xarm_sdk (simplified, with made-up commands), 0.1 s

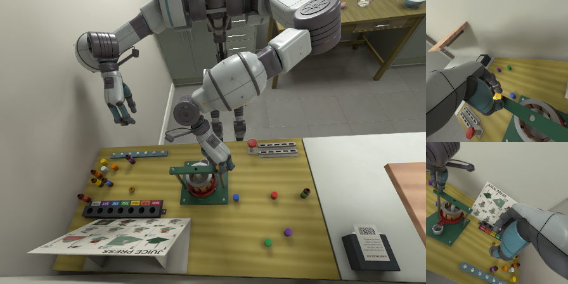R 537 -352 368, 3 1 -100, 100 0 3, 41, tips 21 27 153, 34 89 154, 9 88 155. L 711 -15 238, -1 0 -100, -62 -79 1, 16, tips 23 -39 153, 34 -75 154, 8 -76 154. Base. Camera 1045 54 899, -55 -12 -82, -2 99 -13
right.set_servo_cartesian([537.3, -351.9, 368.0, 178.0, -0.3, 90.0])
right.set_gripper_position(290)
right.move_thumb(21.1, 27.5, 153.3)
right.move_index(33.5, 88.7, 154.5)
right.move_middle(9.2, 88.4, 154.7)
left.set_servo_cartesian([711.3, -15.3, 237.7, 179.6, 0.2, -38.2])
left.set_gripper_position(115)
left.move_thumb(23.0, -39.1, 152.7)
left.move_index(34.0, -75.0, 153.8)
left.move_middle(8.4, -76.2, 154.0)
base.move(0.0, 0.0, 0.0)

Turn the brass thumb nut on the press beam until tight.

right.set_servo_cartesian([538.4, -351.2, 367.5, 178.1, -0.2, 90.0])
right.move_thumb(20.9, 27.7, 153.3)
right.move_index(33.4, 88.5, 154.8)
right.move_middle(9.1, 88.6, 154.8)
left.set_servo_cartesian([712.9, -15.0, 238.4, 179.9, -0.4, -64.3])
left.set_gripper_position(9)
left.move_thumb(23.7, -63.2, 144.6)
left.move_index(32.0, -64.5, 150.2)
left.move_middle(8.2, -64.5, 149.3)
